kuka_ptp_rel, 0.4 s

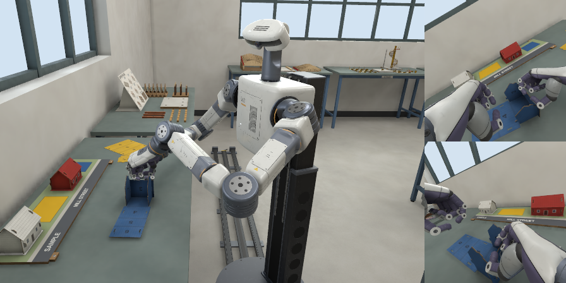R joints 13 45 -35 118 26 -34 80, 526 -106 75, 23 76 -60, 97 -19 13, 6, tips 19 31 102, 18 61 108, 6 43 74, -10 40 66, -21 39 60. L joints 62 26 -65 108 46 -75 54, 541 -20 143, -4 -20 -98, -92 38 -4, 4, tips 17 -33 106, 18 -61 108, 6 -43 74, -10 -40 66, -21 -39 60. Torso joints 691. Base. Camera 721 1020 673, -37 -86 -36, -92 39 2

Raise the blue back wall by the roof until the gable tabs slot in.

R: GRIP(12.9)
L: PTP_REL {A1 0.85, A2 6.85, A3 2.51, A4 -5.38, A5 5.61, A6 3.99, A7 -11.71}
L: GRIP(3.8)
